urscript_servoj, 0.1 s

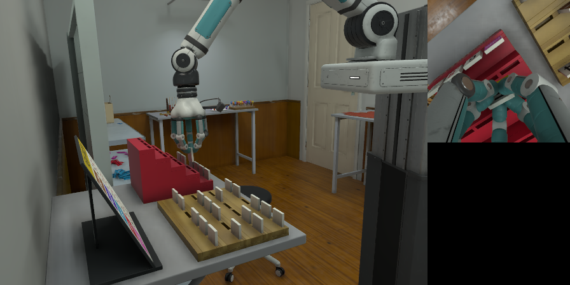R joints -2 47 97 9 38 -27, 614 44 106, -2 10 -100, 93 37 2, 13, tips 0 -13 145, 12 -6 145, 8 13 146, -8 13 146, -12 -6 145. Torso joints 879. Camera 596 967 324, -5 -98 -22, -100 6 -3
servoj([-0.0333, 0.8127, 1.6858, 0.1609, 0.6632, -0.4740])
rq_move(234)
set_thumb([0.000, -0.013, 0.145])
set_index([0.012, -0.006, 0.145])
set_middle([0.008, 0.013, 0.146])
set_ring([-0.008, 0.013, 0.146])
set_little([-0.012, -0.006, 0.145])
set_torso([0.879])

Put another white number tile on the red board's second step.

servoj([-0.0049, 0.8475, 1.6516, 0.1723, 0.6678, -0.5114])
rq_move(255)
set_thumb([0.000, -0.012, 0.145])
set_index([0.011, -0.004, 0.144])
set_middle([0.008, 0.010, 0.144])
set_ring([-0.007, 0.009, 0.144])
set_little([-0.011, -0.004, 0.144])
